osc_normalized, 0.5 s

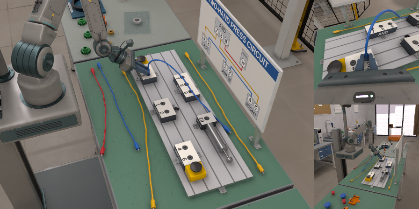R 495 114 872, 76 -21 -61, -26 -97 1, 14. Camera 132 -1070 1928, 23 66 -72, 94 -33 0

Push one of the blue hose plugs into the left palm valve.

[-0.006, 0.005, -0.001, 0.002, 0.005, 0.000, 0.50]
